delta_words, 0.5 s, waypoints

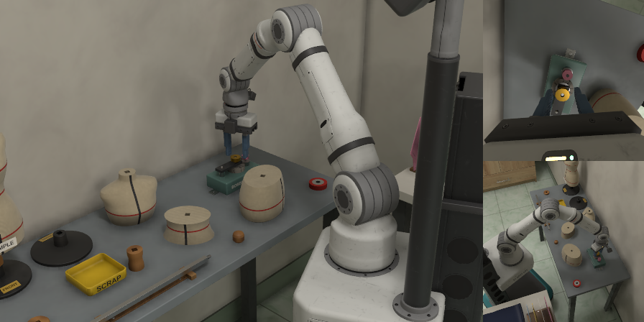R -32 891 1816, 0 100 -1, 91 -1 -41, 42. Base. Camera 984, -1 45 89, 100 2 0

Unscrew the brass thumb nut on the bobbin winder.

R left 2 near 2 cw 58 tipright 1 B500500500
